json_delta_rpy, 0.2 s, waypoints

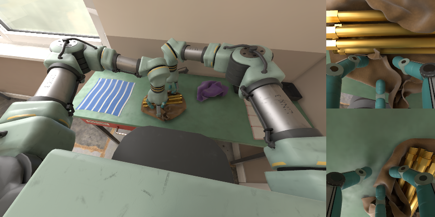R 557 54 762, 0 -1 -100, -100 2 0, 34, tips 0 -25 146, 22 13 146, -21 12 147. L 411 97 759, -4 3 -100, 73 -69 -5, 48, tips 0 32 147, 27 -16 147, -28 -16 147. Base. Head 10 56. Camera 96 13 1246, 55 10 -83, 17 -99 0

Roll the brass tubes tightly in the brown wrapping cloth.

{"right": {"position": {"x": -1.2, "y": 0.5, "z": -0.4}, "grip": 0.18, "thumb": {"thumb_x": 0.0, "thumb_y": 4.0, "thumb_z": 0.0}, "index": {"index_x": -3.9, "index_y": -2.0, "index_z": 0.0}, "middle": {"middle_x": 4.5, "middle_y": -2.5, "middle_z": 0.0}}, "left": {"position": {"x": -1.2, "y": 1.2, "z": -0.3}, "grip": 0.27, "thumb": {"thumb_x": 0.0, "thumb_y": -5.4, "thumb_z": 0.0}, "index": {"index_x": -5.0, "index_y": 3.0, "index_z": 0.0}, "middle": {"middle_x": 5.0, "middle_y": 3.0, "middle_z": 0.0}}}
